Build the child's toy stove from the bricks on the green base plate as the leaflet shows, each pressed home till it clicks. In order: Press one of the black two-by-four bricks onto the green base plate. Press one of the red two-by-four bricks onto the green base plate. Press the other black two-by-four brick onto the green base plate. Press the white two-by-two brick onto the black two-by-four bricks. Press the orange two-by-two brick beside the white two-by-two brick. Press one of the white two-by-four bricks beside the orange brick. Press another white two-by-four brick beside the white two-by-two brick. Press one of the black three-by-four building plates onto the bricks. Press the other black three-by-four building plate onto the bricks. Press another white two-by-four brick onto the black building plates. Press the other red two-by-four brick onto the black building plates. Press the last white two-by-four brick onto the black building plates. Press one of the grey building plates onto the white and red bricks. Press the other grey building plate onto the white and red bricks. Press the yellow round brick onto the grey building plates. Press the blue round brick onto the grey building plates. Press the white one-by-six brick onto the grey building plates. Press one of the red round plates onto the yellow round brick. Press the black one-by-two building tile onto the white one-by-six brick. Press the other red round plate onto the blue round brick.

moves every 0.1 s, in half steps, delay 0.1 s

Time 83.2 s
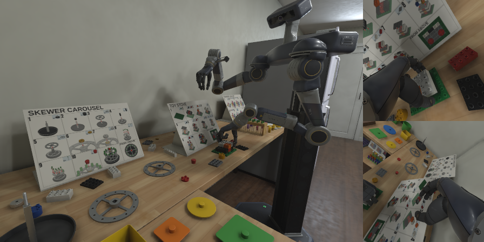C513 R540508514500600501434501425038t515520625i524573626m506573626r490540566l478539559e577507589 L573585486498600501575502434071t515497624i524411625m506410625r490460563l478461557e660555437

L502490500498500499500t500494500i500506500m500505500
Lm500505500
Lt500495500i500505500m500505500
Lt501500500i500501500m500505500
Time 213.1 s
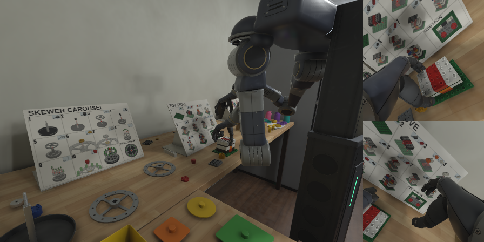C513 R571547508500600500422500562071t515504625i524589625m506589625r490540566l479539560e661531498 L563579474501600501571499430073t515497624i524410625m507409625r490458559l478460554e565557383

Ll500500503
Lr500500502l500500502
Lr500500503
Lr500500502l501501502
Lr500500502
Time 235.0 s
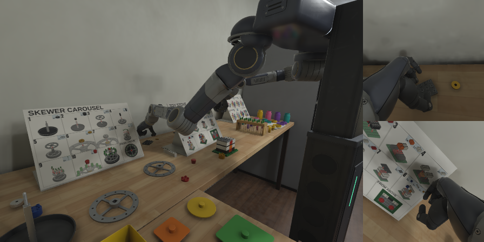C513 R573550543500600500417500556006t518532607i518562608m507544574r490540566l479539560e671483512 L453585509514590541595500468034t515487610i515420611m506456574r490460566l479461559e505537408

R508490560500536500500e477486508 L503514495
R510490559502536500500e475488508 Le497496503
R509490555502534500500e477496508
R508492550500530500500e473500508
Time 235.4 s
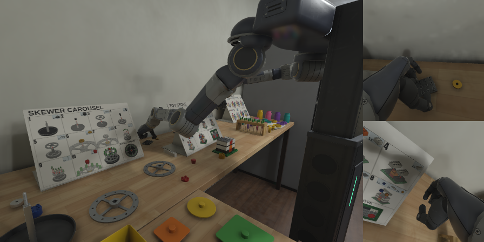C513 R575547557500600500436500577006t518532607i518562608m507544574r490540566l479539560e667480514 L453588509512590542596500472034t515487610i515420611m506456574r490460566l479461559e507539408

R506496535500522500500e475502508
R506496523502516500500e482500504 Le499500504
R504498509
hold
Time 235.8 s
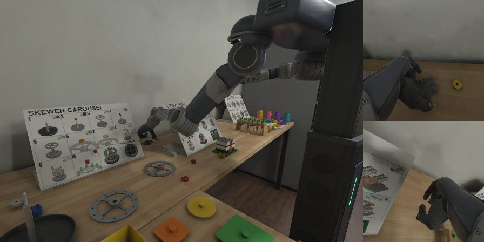C513 R576547564500600500448500586006t518532607i518562608m507544574r490540566l479539560e663480515 L454588509512590542596500472034t515487610i515420611m506456574r490460566l479461559e507538408

R500496498500500500500
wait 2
R501500498
hold
L500498498
R501500498
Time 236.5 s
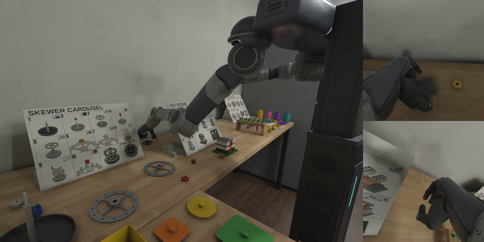C513 R576547564500600500448500586006t518532607i518562608m507544574r490540566l479539560e663480515 L453588509512590542596500472034t515487610i515420611m506456574r490460566l479461559e507538408

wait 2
R501498498
hold
L501502496
L501510496
L501518496
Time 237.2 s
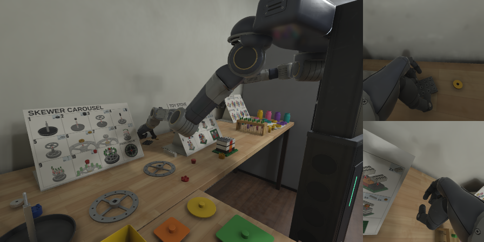C513 R576547564500600500448500586006t518532607i518562608m507544574r490540566l479539560e663480515 L453588509512590542596500472034t515487610i515420611m506456574r490460566l479461559e507538408

L503522497
L503524497
L501522498
L500516498
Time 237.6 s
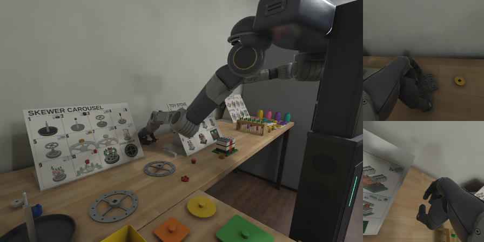C513 R576547564500600500448500586006t518532607i518562608m507544574r490540566l479539560e663480515 L453594509512590542596500472034t515487610i515420611m506456574r490460566l479461559e508539409

L500510498
L501504498t501495496i501505496
L501504498
L502504500
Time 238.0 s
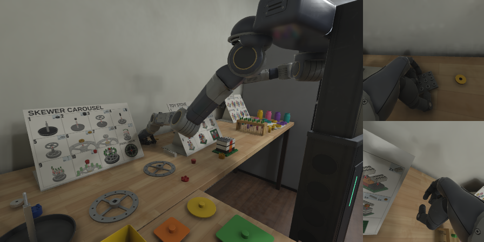C513 R576547564500600500448500586006t518532607i518562608m507544574r490540566l479539560e663480515 L453596508512590542596500472030t516485608i516422609m506456574r490460566l479461559e508539409

L500502500t500498499
Lt500497500i500503500
Lt500494499i501506499m500500497r500500497l500500498
Lt500492499i501508498l501500497
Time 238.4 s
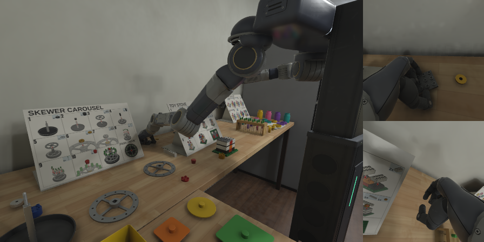C513 R576547564500600500448500586006t518532607i518562608m507544574r490540566l479539560e663480515 L453596509512590542596500472027t516482607i516424607m506456574r490460566l479461559e508539410

Lm500500497r500500497
Lt500491498i501508498m500500497r500500497l501499497
Lm500500497r500500497
Lm500500497l500500498
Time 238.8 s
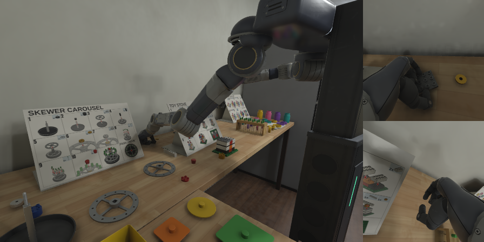C513 R576547564500600500448500586006t518532607i518562608m507544574r490540566l479539560e663480515 L453596509512590542596500472027t516482607i516425607m506456570r490460562l479460556e508539410

L501496498t500492498i501509498m500500497r500500497l500500498
L501488498
L500478498m500500497r500499497l500499498
L499468494
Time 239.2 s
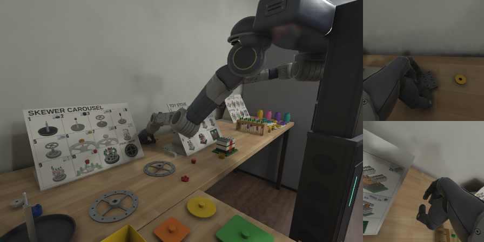C513 R576547564500600500448500586006t518532607i518562608m507544574r490540566l479539560e663480515 L453595509512590542596500472026t516482607i516425608m507456566r490460559l479460553e508539409

L497454486500508500500
L493438473500516500500m500499498r499499499l500499499e480492468
L500424459500518500500e482496453
L516420449500514500500e496508448
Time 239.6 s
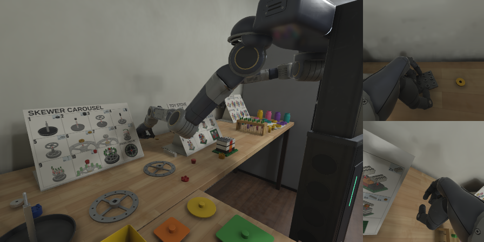C513 R576547564500600500448500586006t518532607i518562608m507544574r490540566l479539560e663480515 L452583505515590541594500465027t516481607i516425608m507456564r490458557l478459552e506539405

L535426442500510500500r500499499l500500499e508518447
L549436437500508500500e520522448
L554458435500508498500
L552482434500512498500
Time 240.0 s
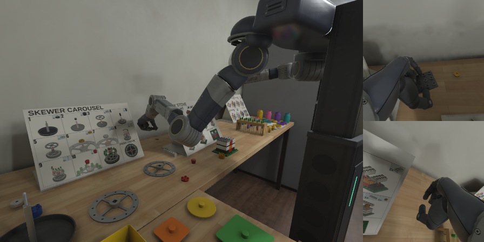C513 R576547564500600500448500586006t518532607i518562608m507544574r490540566l479539560e663480515 L460568491517590540591501459027t516481607i516425608m507455563r490458556l478458551e508543392

L547510431500520498500
L542536426500528498500
L538554425500532498500e561526454
L532566427500536500500e557520462
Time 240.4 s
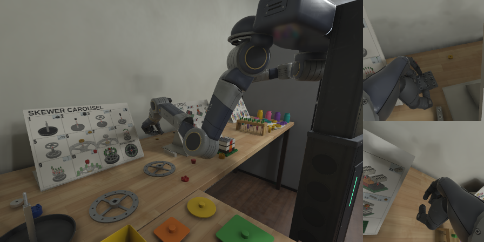C513 R576547564500600500448500586006t518532607i518562608m507544574r490540566l479539560e663480515 L470572476524590536583500444027t516481607i516425608m507455563r490458556l478458551e520550381

L527572432500536500500
L522572439500534498500
L517562453500528500500
L511546469500518500500
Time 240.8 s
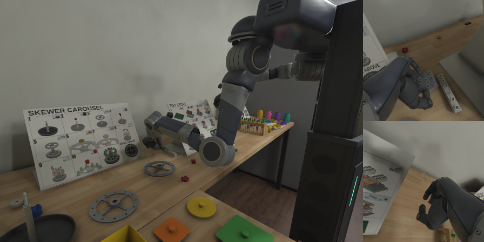C513 R576547564500600500448500586006t518532607i518562608m507544574r490540566l479539560e663480515 L476588462533590529566500425027t516481607i516424608m507455563r490458556l478458551e532554375

L506526480498510500500
L504510491
hold
hold
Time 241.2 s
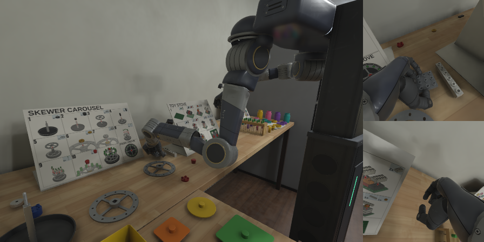C513 R576547564500600500448500586006t518532607i518562608m507544574r490540566l479539560e663480515 L478593458534590527561500421027t516481607i516424608m507455563r490458556l478458551e535555375

hold
L500498498
hold
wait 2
L502506500506502499500
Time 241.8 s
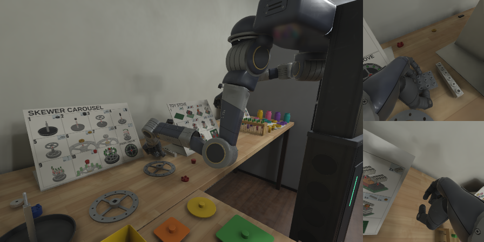C513 R576547564500600500448500586006t518532607i518562608m507544574r490540566l479539560e663480515 L477593458534590527561500421027t516481607i516424608m507455563r490458556l478458551e535555375

L502512500510502500500
L500512498508502500500
L500508498
L500504498
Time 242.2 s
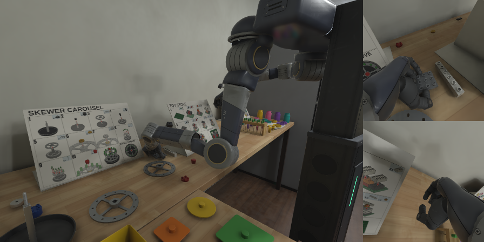C513 R576547564500600500448500586006t518532607i518562608m507544574r490540566l479539560e663480515 L477595459535588531560504420027t516481607i516424608m507455563r490458556l478458551e536555375

L501504498
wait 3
Lt500494499i501507498
Lt500498500i500502500
Lt500501500i500499500
Lt499502501i500498500
Lt499504502i499496501
Lt499504503i499496503
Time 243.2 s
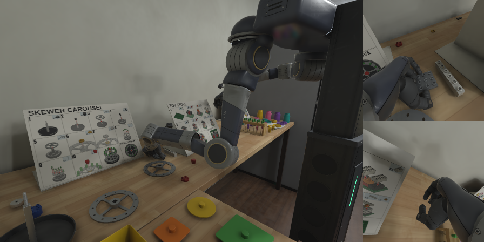C513 R576547564500600500448500586006t518532607i518562608m507544574r490540566l479539560e663480515 L477596458535588531560504420028t516482607i516423608m507455563r490458556l478458551e536555375

Lt499504503
Lt499505503
L502500500t498505503
L502488500t498506503
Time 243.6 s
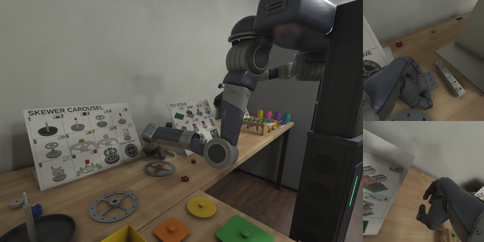C513 R576547564500600500448500586006t518532607i518562608m507544574r490540566l479539560e663480515 L477596458535588531560504420031t517483609i515419611m507455563r490458556l478458551e535555375

L504476499t499500498i501504497m500501511r500502510l501503509
L501470498500500502500t500496496i501505497
L501472498497500505500t501495496e492496492
L500478500490500511500i500499500
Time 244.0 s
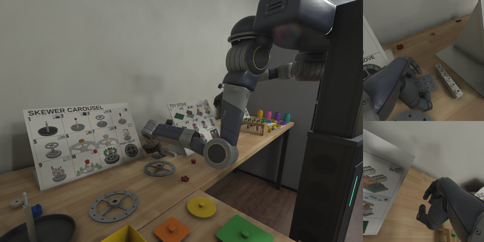C513 R576547564500600500448500586006t518532607i518562608m507544574r490540566l479539560e663480515 L477592458535589530559504420030t515485609i516423609m507457571r490460563l479461557e535555375

L502488500487500515500t501497499i501503499l500499500
L504494501484500520500t500499499i500501499
L502496501481498523500t500498499i500503499
L502496501479498524500t500499500i499500500
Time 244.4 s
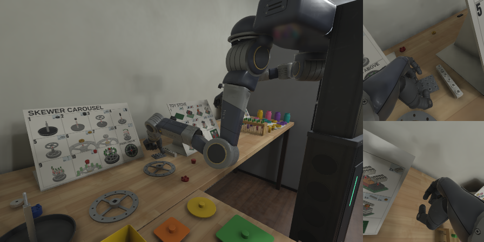C513 R576547564500600500448500586006t518532607i518562608m507544574r490540566l479539560e663480515 L477589458524595522559503419026t516481606i517425607m506456574r490460566l478461559e536555374

L502498500479498524500t500500501
L502498500480498521500t500501500
L502498501484500518500
L502500500489500513500
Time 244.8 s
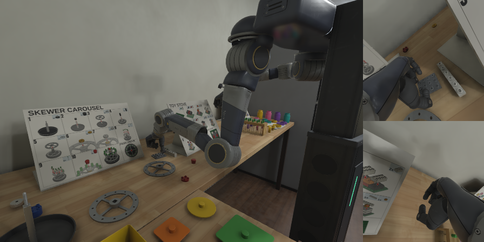C513 R576547564500600500448500586006t518532607i518562608m507544574r490540566l479539560e663480515 L477589458507600506560501420025t516481607i516425607m506456574r490460566l478461559e537555376

L501502498494500508500
hold
hold
hold
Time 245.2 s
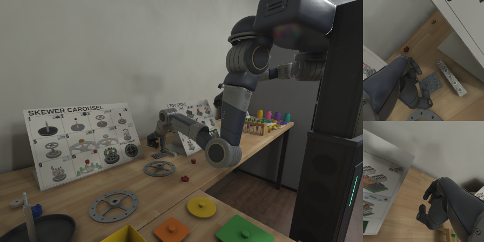C513 R576547564500600500448500586006t518532607i518562608m507544574r490540566l479539560e663480515 L476589458500600500560500420026t516481606i516425607m506456574r490460566l478461559e537556377

hold
L500506498498500500500
L500512498
L500518498
L501522498
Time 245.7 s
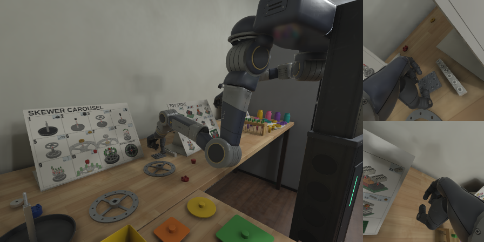C513 R576547564500600500448500586006t518532607i518562608m507544574r490540566l479539560e663480515 L476591458500600499560499420026t516481606i516425607m506456574r490460566l478461559e537556377

L501520498
L500512498
L501508498
hold
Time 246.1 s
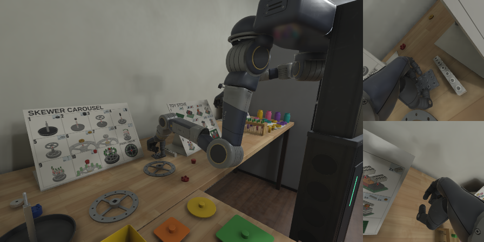C513 R576547564500600500448500586006t518532607i518562608m507544574r490540566l479539560e663480515 L476595458500600500560499420026t516481606i516425607m506456574r490460566l478461559e539556377

L502502500
hold
Lt501496500i501505500
hold
Li500499500
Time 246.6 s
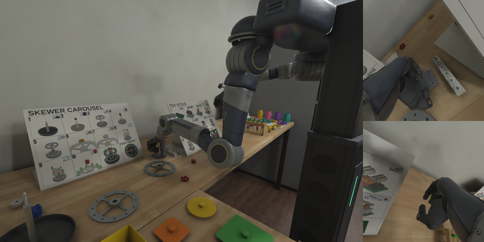C513 R576547564500600500448500586006t518532607i518562608m507544574r490540566l479539560e663480515 L476595458500600500560499420025t516481606i516426607m506456574r490460566l478461559e540556377

Lt500499500i500502499
Lt499498499i500504498m500500498r500500498l501500499
Lt500498500i501505499m500500497r500500497l501500497
Lm500500497
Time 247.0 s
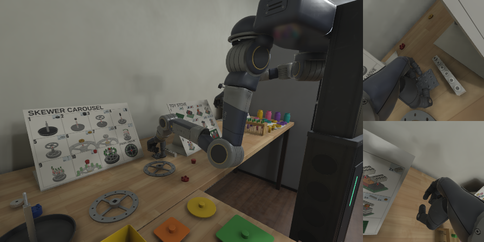C513 R576547564500600500448500586006t518532607i518562608m507544574r490540566l479539560e663480515 L476595458500600500560500420023t517480606i517427607m507456573r490460566l479461559e540556377

Lt500497499i500503500m500500497r500500497
Li500503500m500500497r500500497l500500498
Lt500497499m500500497l500500498
Lm500500497r500500497l500500498
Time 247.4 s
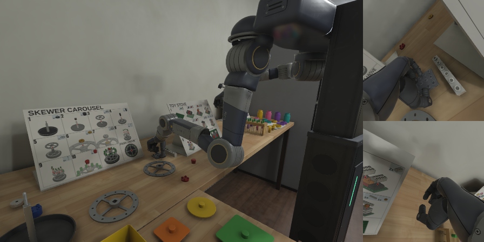C513 R576547564500600500448500586006t518532607i518562608m507544574r490540566l479539560e663480515 L476595458500600500560499420020t516478606i517430607m507456569r490460562l479461556e540556377

L500496498m500500497r500499498l500499498e490498494
L500488498m500499498e488496493
L501476498e486496495
L503466497
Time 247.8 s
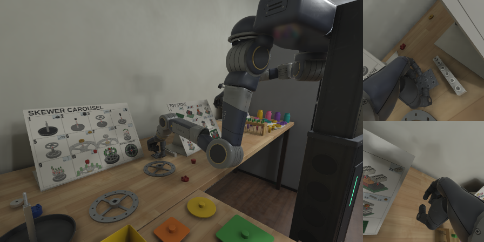C513 R576547564500600500448500586006t518532607i518562608m507544574r490540566l479539560e663480515 L476594458500600500560500420020t516477606i517430608m507456566r490459559l478460553e539556377

L511450493500504500500
L522430489500512500500
L535420481500520500500i501505498r500499499
L552420475500528500500t500497499i501506498m500500499r500499498l500499499
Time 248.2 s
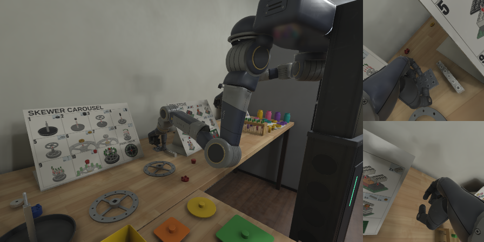C513 R576547564500600500448500586006t518532607i518562608m507544574r490540566l479539560e663480515 L479583457500600500557500418020t517477606i517430608m507455565r490459559l478460553e537555376

L564430476500534500500t500496499m500500498l500499498e499498486
L571444479500538500500t500495499i501507498r500499498
L572454483498538499500t500494498i501508497
L575464488498538499500t500493498m500500499
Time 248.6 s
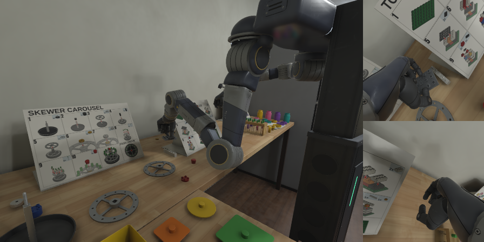C513 R576547564500600500448500586006t518532607i518562608m507544574r490540566l479539560e663480515 L492568452499600500535501406020t516477607i517430608m507455564r490458557l478459552e538555374

L577472496500538498500
L581476505500538498500
L586482514500538498500e487496499
L588488524500538498500t500494498i501507497e480496503
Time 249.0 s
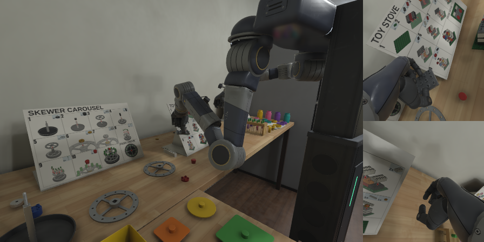C513 R576547564500600500448500586006t518532607i518562608m507544574r490540566l479539560e663480515 L509561452499600500507500400020t516477607i517430608m507455563r490457556l478459551e539556374

L588494534500536500500t501494498i502508497e469496509
L591498544502536500500t501496499i501505498e455492519
L590502550501534498500t501497499
L590506557501532498500t500496499
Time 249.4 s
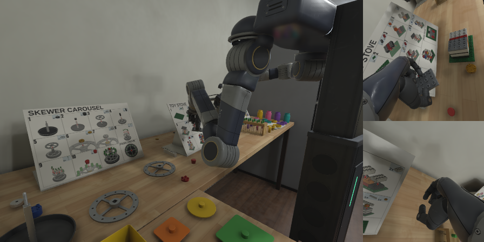C513 R576547564500600500448500586006t518532607i518562608m507544574r490540566l479539560e663480515 L529559460499600500479500402020t517477607i517430608m507455563r490457556l478459551e533554376

L588512559502532500500t500495498i501506498
L588516557502532500500t500494498i501507497
L589520555501532498500i501508497
L588524551501532498500t500493498
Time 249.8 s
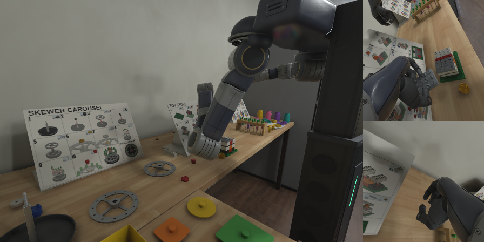C513 R576547564500600500448500586006t518532607i518562608m507544574r490540566l479539560e663480515 L548562473499600500454499411020t517477607i517430607m507455563r490457556l478459551e522551387

L586528543502532500500
L582534532502530500500t500493497e492486553
L566538519501524498500e500492533
L539534507501516498500
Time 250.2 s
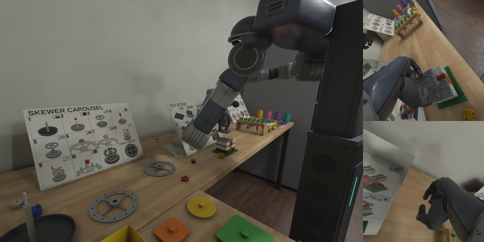C513 R576547564500600500448500586006t518532607i518562608m507544574r490540566l479539560e663480515 L568568483499600499434499425020t516477607i517430607m507455563r490457556l478459551e517548402

L516524500
L506510499502502500500t500494498i501507497
L500502498502500500500t500497498i501504498
Lt500498499
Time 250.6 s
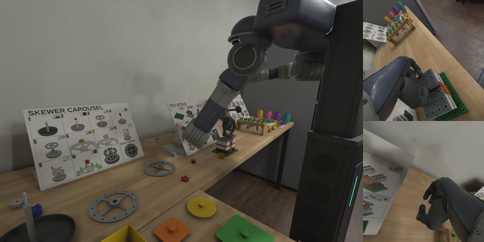C513 R576547564500600500448500586006t518532607i518562608m507544574r490540566l479539560e663480515 L574573484500600500428500430020t516477607i517430607m507455563r490457556l478459551e519548404

Lm500500501r500500501l500500501
Lm500500502
hold
hold
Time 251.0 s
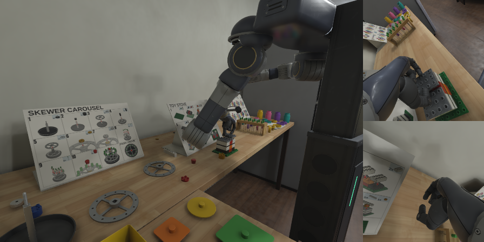C513 R576547564500600500448500586006t518532607i518562608m507544574r490540566l479539560e663480515 L574573484500600500428500430020t516477607i517430607m507455564r490457557l478458552e519548403

L498502500498500500500
L498504500
L498508500498500500500
L500514498
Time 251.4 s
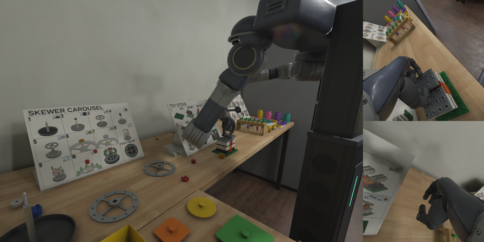C513 R576547564500600500448500586006t518532607i518562608m507544574r490540566l479539560e663480515 L573574484500600499429499430020t516478607i517430607m507455565r490457557l478458552e518548404

L499510496
L499504494
L499502496
hold
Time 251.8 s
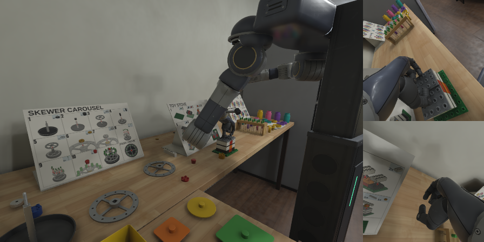C513 R576547564500600500448500586006t518532607i518562608m507544574r490540566l479539560e663480515 L573576484500600499428499430020t516478607i517430607m507455565r490457557l478458552e519548403

L500502498
L500506498
L499510496
L499516496t500497499
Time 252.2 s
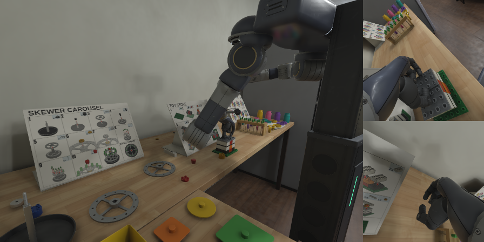C513 R576547564500600500448500586006t518532607i518562608m507544574r490540566l479539560e663480515 L573577484500600499429499430020t516478607i517430607m507455565r490457557l478458552e519548403

L500516498t500496499i500505499m500500499
Li501506499r499500499l501500499
Lt500495499i501507499m500500498
Lt500494499i501508499
Lt500493499r500499499
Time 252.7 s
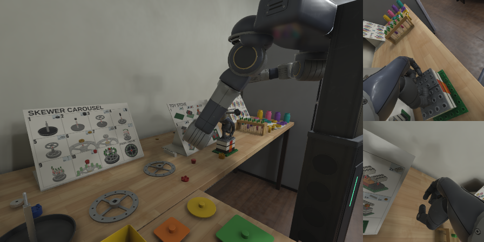C513 R576547564500600500448500586006t518532607i518562608m507544574r490540566l479539560e663480515 L573577484500600499429500430020t516477606i517430606m507455563r490458557l478458551e520548402

L500508498
L500502498500500500500t500495499i501506499
L500500498t500498499i500502499r500501500
Lt500501499i500499499
Lt500502500i500498500
